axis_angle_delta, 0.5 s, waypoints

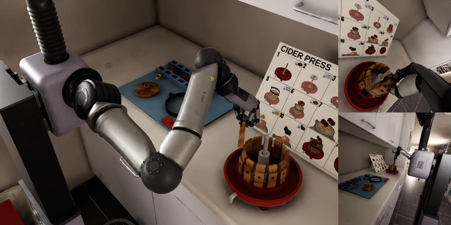R 362 -413 223, 3 2 -100, 44 -90 -1, 4, tips 12 29 104, 20 44 106, 5 47 105, -9 36 47. Base. Camera -233 -891 868, 46 63 -63, 78 -63 -7

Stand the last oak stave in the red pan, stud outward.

position: -0.2 -0.5 -7.0; rotation: -0.59 0.40 -0.71 0.4; gripper: 0.0; thumb: 0.2 1.2 -0.4; index: -0.2 -0.7 -0.2; middle: 0.0 -0.5 -0.2; ring: 0.0 0.0 0.1
base: 0.0 0.0 0.0
